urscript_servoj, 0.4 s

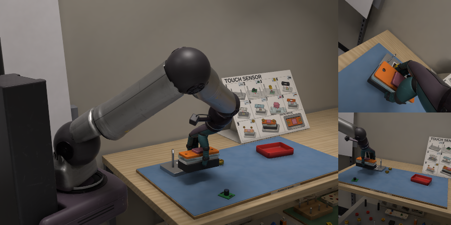R joints 68 56 67 100 -16 51 -80, 488 -61 85, 0 0 -100, 26 97 0, 53, tips 19 13 125, 22 82 126, 3 81 128, -12 93 122, -27 91 108. Torso joints 688. Base. Camera -470 -787 571, 72 64 -26, 66 -75 -1
servoj([1.1877, 0.9742, 1.1652, 1.7477, -0.2805, 0.8903, -1.3943])
rq_move(114)
set_thumb([0.019, 0.013, 0.125])
set_index([0.022, 0.082, 0.126])
set_middle([0.003, 0.081, 0.128])
set_ring([-0.012, 0.093, 0.122])
set_little([-0.027, 0.091, 0.108])
set_torso([0.688])
set_base([0.000, 0.000, 0.0000])

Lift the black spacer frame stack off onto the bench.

servoj([1.2007, 1.0446, 1.1020, 1.7610, -0.3253, 0.8414, -1.4505])
rq_move(153)
set_thumb([0.019, 0.029, 0.124])
set_index([0.022, 0.074, 0.126])
set_middle([0.004, 0.074, 0.126])
set_little([-0.028, 0.094, 0.107])
